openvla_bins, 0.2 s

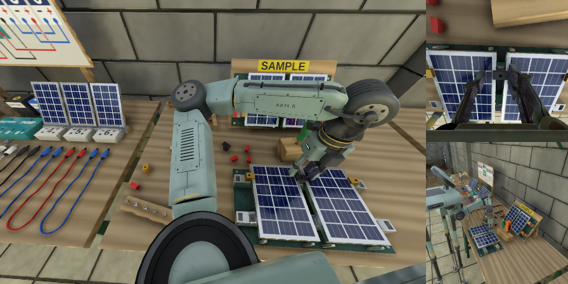R 280 91 446, 0 66 75, 100 1 -2, 45. Base. Head -11 49. Camera 1340, 0 -66 -75

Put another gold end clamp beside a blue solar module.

100 105 141 128 114 110 91 128 128 128 128 128
